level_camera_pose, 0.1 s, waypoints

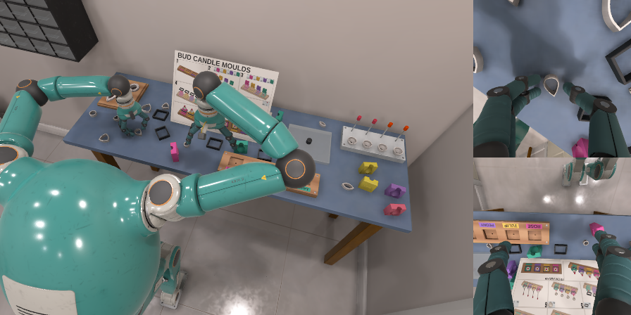R -61 718 539, 0 100 0, -98 0 19, 126, tips 0 -75 146, 12 74 147, -12 74 147. L -387 903 737, -1 100 0, 86 0 52, 34, tips 0 26 146, 12 -26 147, -12 -25 147. Base. Camera 929, 2 83 56, 100 -3 0
R485680385500600500402500519126t500500500i500500500m500500500 L403726434499600500586500552034t500500500i500500500m500500500 B500500500

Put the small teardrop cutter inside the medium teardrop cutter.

L403727434499600500586500551027t500495500i500504500m500505500
